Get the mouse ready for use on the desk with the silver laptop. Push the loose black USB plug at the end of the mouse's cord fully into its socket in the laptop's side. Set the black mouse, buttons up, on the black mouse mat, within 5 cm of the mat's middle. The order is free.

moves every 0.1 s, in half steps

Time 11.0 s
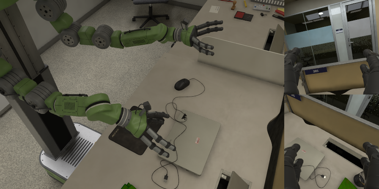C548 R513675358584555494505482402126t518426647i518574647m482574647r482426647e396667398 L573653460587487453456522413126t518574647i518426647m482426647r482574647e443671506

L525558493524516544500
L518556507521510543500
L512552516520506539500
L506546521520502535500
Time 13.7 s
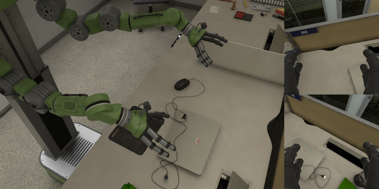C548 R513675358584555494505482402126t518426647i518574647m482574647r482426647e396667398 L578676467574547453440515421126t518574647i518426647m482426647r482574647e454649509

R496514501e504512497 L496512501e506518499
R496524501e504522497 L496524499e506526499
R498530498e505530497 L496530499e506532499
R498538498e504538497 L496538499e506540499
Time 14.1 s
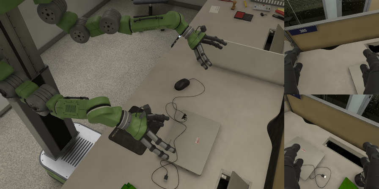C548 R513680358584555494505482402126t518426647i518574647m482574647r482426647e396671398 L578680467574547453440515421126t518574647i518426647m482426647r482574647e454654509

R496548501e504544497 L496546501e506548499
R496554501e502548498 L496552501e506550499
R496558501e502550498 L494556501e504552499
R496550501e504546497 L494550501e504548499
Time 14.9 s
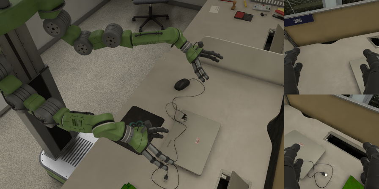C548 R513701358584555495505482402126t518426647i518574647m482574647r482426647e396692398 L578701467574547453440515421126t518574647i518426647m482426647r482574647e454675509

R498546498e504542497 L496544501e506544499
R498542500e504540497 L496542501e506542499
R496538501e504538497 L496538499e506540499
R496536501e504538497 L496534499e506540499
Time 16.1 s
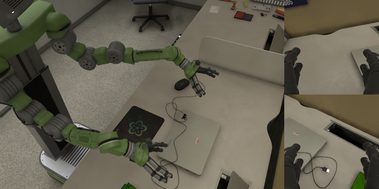C548 R513729358584555495505482402126t518426647i518574647m482574647r482426647e396719398 L578729467574547453440515421126t518574647i518426647m482426647r482574647e454702509

R496538501e504538497 L496538501e504538499
R496536501e504536497 L496538501e506538499
R498538500e504536497 L496536499e506538499
R498538500e504536497 L496536499e506538499
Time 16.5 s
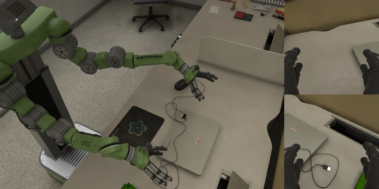C548 R513737358584555495505482402126t518426647i518574647m482574647r482426647e396727398 L578737467574547453440515421126t518574647i518426647m482426647r482574647e454710509

R498536500e504536497 L496534499e504536499
R496528501e504532497 L496528501e506534499
R496518501e504524497 L496518501e506526499
R496508499e504512497 L496508501e506514499
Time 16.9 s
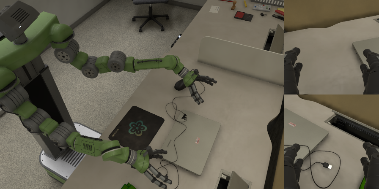C548 R513743358584555495505482402126t518426647i518574647m482574647r482426647e396734398 L577743467574547453440515421126t518574647i518426647m482426647r482574647e454718509

hold
hold
R498500500
hold
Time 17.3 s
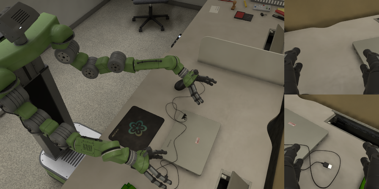C548 R513743358584555495505482402126t518426647i518574647m482574647r482426647e396735398 L577744467574547453440515421126t518574647i518426647m482426647r482574647e454718509

hold
R500524502e502500500 L501524494e509522494
R505550503e498502502 L505548485e514544491
R507566505500498500500e499500504 L506564480e514556489
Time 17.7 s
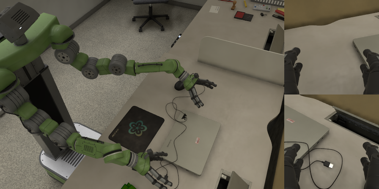C548 R514750359584555495505483402126t518426647i518574647m482574647r482426647e396735398 L578750465574547452440515421126t518574647i518426647m482426647r482574647e455723508

R508560507e498496502 L507558482e512548489
R504546509e499494504 L499546486e506534491
R502532512 L493530487e502520491
R503516514 L489520488
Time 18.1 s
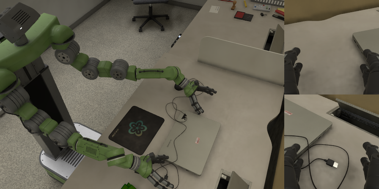C548 R515759360584555495506482402126t518426647i518574647m482574647r482426647e395735400 L579760462574547453440515421126t518574647i518426647m482426647r482574647e456730506

R503512514 L489512486
R505504513 L489502486
R504502511 L489500486
R504500509r500497499
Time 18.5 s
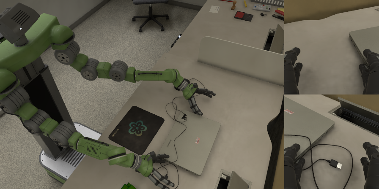C548 R516760362584555495506482402126t518426647i518574647m482574647r482431648e396736401 L577761460574547453440516421126t518574647i518426647m482426647r482570648e455732505

Rr500495498 L495498497
Rr500493498 Lr500505498
Rr500492497 Lr500506498
R501498506r500490496 L498498498
R502498512r500489496 L495498495r500507497
R504498518r500488495 L494498491r500508497
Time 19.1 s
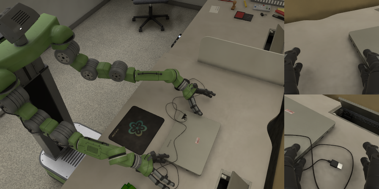C548 R516760363583555495507482402126t518426647i518574647m482574647r482432649e396736401 L577761459575547453440516421126t518574647i518426647m482426647r482570648e454732505

R503498522502504500500r500486495 L493498487r500509496
R501500524502506500500r500483493 L495500487498502498500r500512495
R493500526504508499500r500480492 L499500484r500515494
R487500527504508499500r500476490 L501500484495502497500r500519493
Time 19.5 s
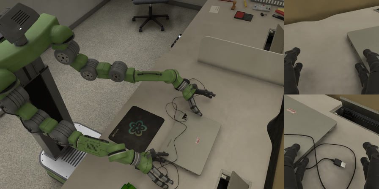C548 R515760365583556494505482402126t518426647i518574647m482574647r482439651e395737403 L577761458574546452439516422126t518574647i518426647m482426647r482563650e454732504

R481500526502510502500r500472489 L500500482495504497500r500522492
R475498526502510502500r500468487 L498500480495504497500r500524490
R475500526504508501500r500465485 L497500478495502497500r500527488
R478500523504506501500r500463483 L497500476495502497500r500530487
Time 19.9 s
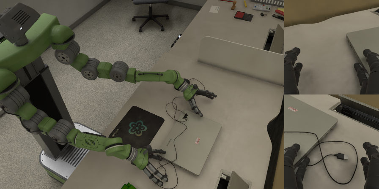C548 R510760368581557488499481402126t518426647i518574647m482574647r482440651e390741407 L578761457574543449438517424126t518574647i518426647m482426647r482560651e455733504

R487500517504504501500r500461481 Lr500533485
Rr500460479 L494500481r500536483
R498500511r500459478 L492500481r500539481
R500500512r500459477 L490500484r500541479
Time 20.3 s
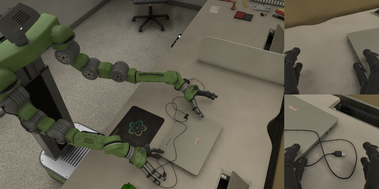C548 R508760369580558487498481402126t518426647i518574647m482574647r482435649e389741408 L579760455574542448437517424126t518574647i518426647m482426647r482559651e456733504

Rr500459476 Lr500544477
Rr500459475 Lr500546475
Rr500460475 Lr500548473
R503500514r500460474 L485500485496502503500r500549471
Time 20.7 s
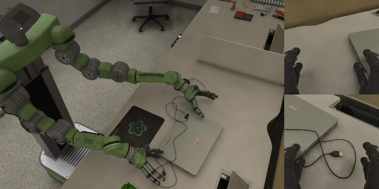C548 R508760369580558487499481402126t518426647i518574647m482574647r482430648e389741408 L579760455575542449438518424126t518574647i518426647m482426647r482561652e456733504

Lr500549469
hold
hold
Lr500549470
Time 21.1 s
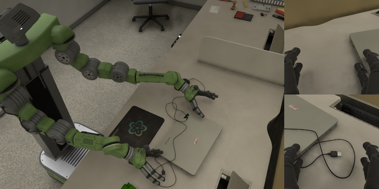C548 R508760368580559488500480402126t518426647i518574647m482574647r482425646e389741408 L580760456575541449438518424126t518574647i518426647m482426647r482562650e456733504

Rr500466477 Lr500549470
Rr500467478
Rr500469479
Rr500470480
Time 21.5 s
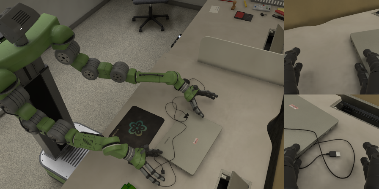C548 R507760369580559489501480402126t518426647i518574647m482574647r482423645e389741408 L579760456576541449438519423126t518574647i518426647m482426647r482563651e456733504

Rr500471481
R510500518507508496500r500472482 L483502479495504505500
R507500523507510496500 L484502475495506505500
R500500529505512497500r500473483 L486502470495510503500
R492500532505514497500 L487502466495512503500
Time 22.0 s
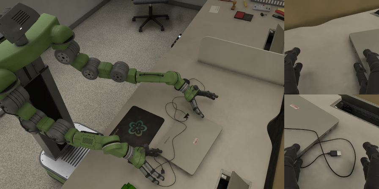C548 R507760370579560488499481402126t518426647i518574647m482574647r482426646e388741409 L579760455575541447437519425126t518574647i518426647m482426647r482560652e457733504

R485500534506516499500r500471482 L486502464495514503500
R481500535508516498500 L486502462493514504500
R479500535508514498500 L486502462492514502500
R476500532506512499500r500463480 L486502460494514501500
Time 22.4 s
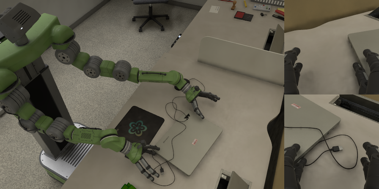C548 R502761374577561482492481402126t518426647i518574647m482574647r482434649e384744413 L581760452571539441431519430126t518574647i518426647m482426647r482559652e460731504

R478500531506512499500r500462479 L485502458494514501500
R483500528506512499500 L482502463495512503500
R497500523r500462478 L482502473
R504500518r500461477 L481502479495504505500
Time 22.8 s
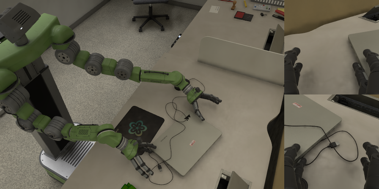C548 R497760376575562478487481403126t518426647i518574647m482574647r482433649e381745416 L581760448568537437428519434126t518574647i518426647m482426647r482558652e462728503

Rr500461476
Rr500461475 L480502482
Rr500461474
R509500514r500461474
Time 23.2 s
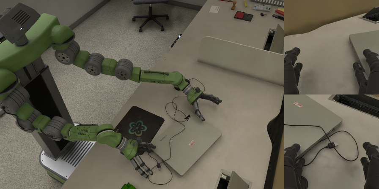C548 R497761376575563479489481402126t518426647i518574647m482574647r482430648e381745416 L581760448568536437428519434126t518574647i518426647m482426647r482559652e463728503

Rr500461474
Rr500462475 L478502482
hold
Rr500465477
